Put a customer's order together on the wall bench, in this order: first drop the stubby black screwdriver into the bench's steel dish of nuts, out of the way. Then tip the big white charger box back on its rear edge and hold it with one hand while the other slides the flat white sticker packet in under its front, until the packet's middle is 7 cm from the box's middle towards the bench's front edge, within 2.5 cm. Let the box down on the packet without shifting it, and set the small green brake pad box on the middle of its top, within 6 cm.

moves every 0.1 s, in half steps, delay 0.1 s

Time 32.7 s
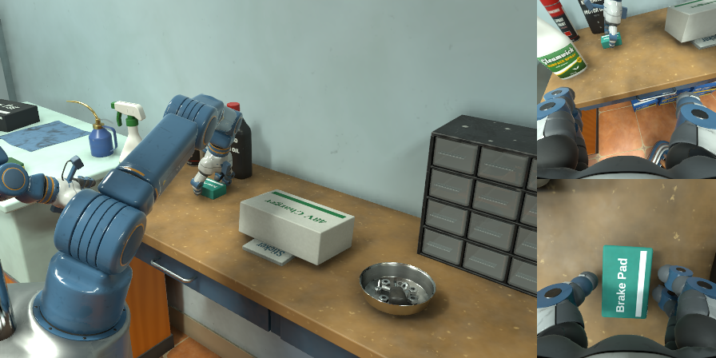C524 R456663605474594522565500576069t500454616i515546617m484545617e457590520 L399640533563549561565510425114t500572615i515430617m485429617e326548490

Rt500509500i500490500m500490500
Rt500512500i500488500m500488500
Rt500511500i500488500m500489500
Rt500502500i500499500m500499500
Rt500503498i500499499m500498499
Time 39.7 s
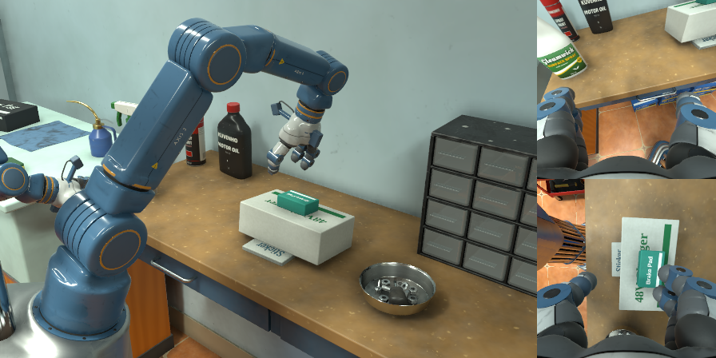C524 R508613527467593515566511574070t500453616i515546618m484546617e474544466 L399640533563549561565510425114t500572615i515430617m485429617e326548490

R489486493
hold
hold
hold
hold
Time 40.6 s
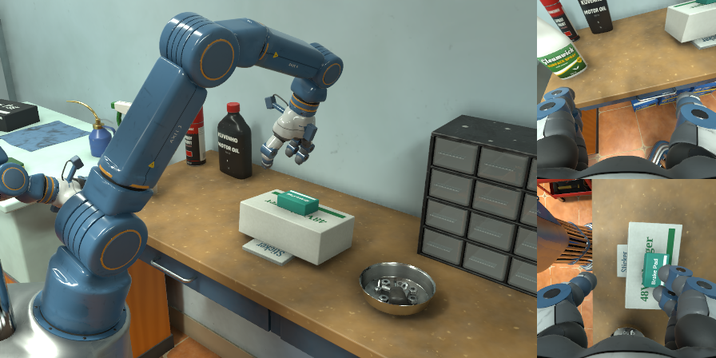C524 R506610525467593515566511575070t500453616i515546618m484546617e472542463 L399640533563549561565510425114t500572615i515430617m485429617e326548490

R500500500
hold
hold
hold
hold
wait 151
done
